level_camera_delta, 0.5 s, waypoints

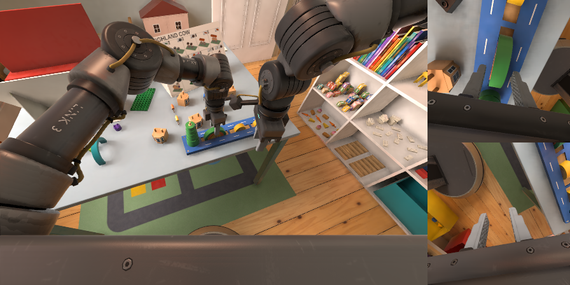R 134 391 277, 0 100 0, 0 0 100, 36. L 4 548 461, -1 100 1, 34 1 -94, 43. Base. Head 0 55. Camera 623, 0 82 57, 100 0 0

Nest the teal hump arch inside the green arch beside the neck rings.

R500500500 L426456553499479500500 E500500
